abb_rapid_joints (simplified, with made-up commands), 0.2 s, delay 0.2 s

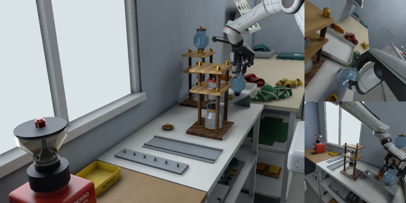R joints 39 32 82 -58 62 64, 538 -523 210, 0 -1 -100, -15 -99 1, 47, tips 22 32 176, 34 101 178, 8 101 178, -14 57 89, -30 56 80. Torso joints 531. Base. Camera 121 1099 593, 50 -81 -31, -86 -51 -5
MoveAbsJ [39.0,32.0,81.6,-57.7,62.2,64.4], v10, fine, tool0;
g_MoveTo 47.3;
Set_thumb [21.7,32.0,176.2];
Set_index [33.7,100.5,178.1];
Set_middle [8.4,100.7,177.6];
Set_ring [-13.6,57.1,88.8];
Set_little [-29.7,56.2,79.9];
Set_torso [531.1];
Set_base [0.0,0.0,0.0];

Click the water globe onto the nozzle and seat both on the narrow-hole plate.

MoveAbsJ [35.5,24.6,84.8,-56.4,65.2,58.8], v300, fine, tool0;
g_MoveTo 32.3;
Set_thumb [23.3,53.6,171.5];
Set_index [32.8,88.9,176.0];
Set_middle [8.1,90.3,174.6];
Set_ring [-13.7,58.1,83.3];
Set_little [-29.8,57.8,75.4];
